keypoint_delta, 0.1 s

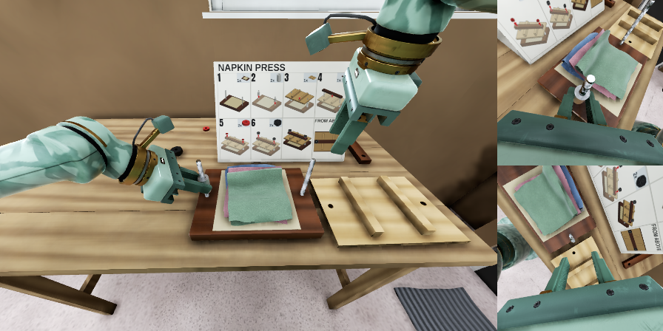R 161 158 257, -3 98 20, 25 -19 95, 42. L -104 283 258, 62 71 34, 47 1 -88, 22. Base. Head -3 41. Camera 358, 0 66 75, 100 0 0

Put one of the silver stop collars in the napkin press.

R500500500 L501505501489499519510499480 B500500500
